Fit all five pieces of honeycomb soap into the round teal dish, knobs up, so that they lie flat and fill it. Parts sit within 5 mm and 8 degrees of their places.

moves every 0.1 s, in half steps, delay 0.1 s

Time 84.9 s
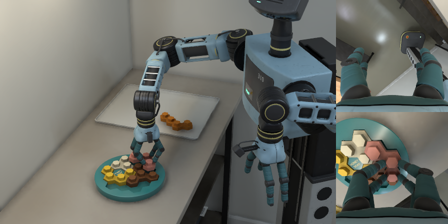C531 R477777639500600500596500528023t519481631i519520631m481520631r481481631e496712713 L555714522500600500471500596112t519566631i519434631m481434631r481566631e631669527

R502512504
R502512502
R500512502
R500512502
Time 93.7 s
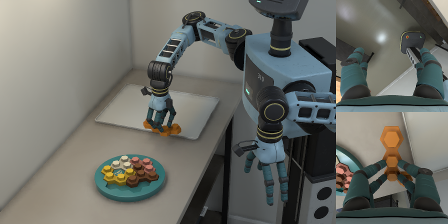C531 R487771679501600500565499576020t519482631i519519631m481520631r481481631e522702748 L555714522500600500471500596112t519566631i519434631m481434631r481566631e631669527

R457498373498474502500
R455498374498474502500
R455498374498474502500
R455498374498474502500
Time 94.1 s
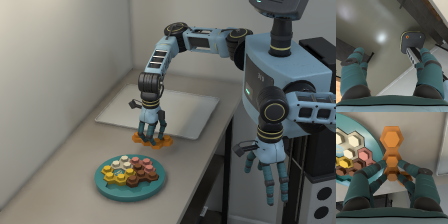C531 R479771658501600500553499585020t519482631i519519631m481520631r481481631e505706732 L555714522500600500471500596112t519566631i519434631m481434631r481566631e631669527

R455498374498474502500
R455498376498474502500
R455498376498474502500
R457500381498476502500
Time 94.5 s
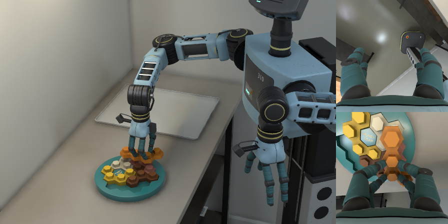C531 R472771636501600500540499592020t519482631i519519631m481520631r481481631e495709712 L555714522500600500471500596112t519566631i519434631m481434631r481566631e631669527

R460502391498478502500
R466506409498482502500
R471510426498484502500
R477514446498488502500
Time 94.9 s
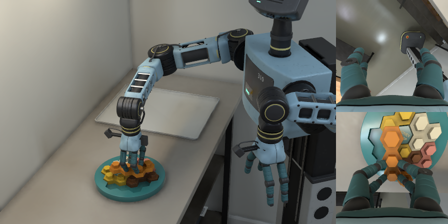C531 R465771618501600501528499596020t519482631i519519631m481520631r481481631e491710692 L555714522500600500471500596112t519566631i519434631m481434631r481566631e631669527

R485516465498492502500
R490514481
R495510492
hold
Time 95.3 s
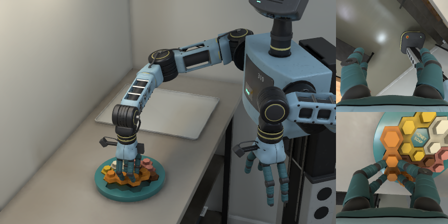C531 R463774612500600500524500597020t519482631i519519631m481520631r481481631e492711683 L555714522500600500471500596112t519566631i519434631m481434631r481566631e631669527

R500502502
hold
hold
Rm500486495
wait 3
R500498504
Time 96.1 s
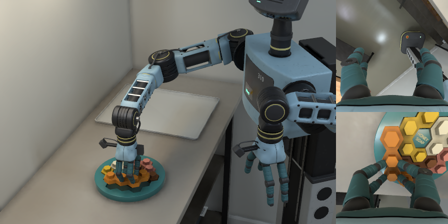C531 R463775611500600500524500597020t519482631i519519631m481520631r481481631e492711682 L555714522500600500471500596112t519566631i519434631m481434631r481566631e631669527

R501498506500498500500
hold
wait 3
R504502502
R504508504
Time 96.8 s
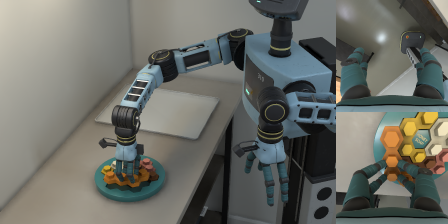C531 R462775612500600500523500597020t519482631i519519631m481520631r481481631e492711682 L555714522500600500471500596112t519566631i519434631m481434631r481566631e631669527

R504512504500502500500
R504512504
R502512502
R502512502
